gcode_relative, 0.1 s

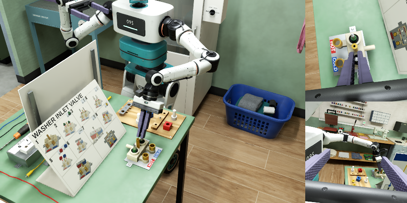R 306 -82 429, -2 99 -12, 100 3 3, 128. L 583 424 80, 45 7 -89, 15 -99 0, 9. Base. Camera 1347 1070 992, -64 -49 -59, -61 79 0

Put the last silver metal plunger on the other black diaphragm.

T2 G91 G1 X0.1 Y0.0 Z-5.2 A0.0 B0.0 C0.0 S5.9
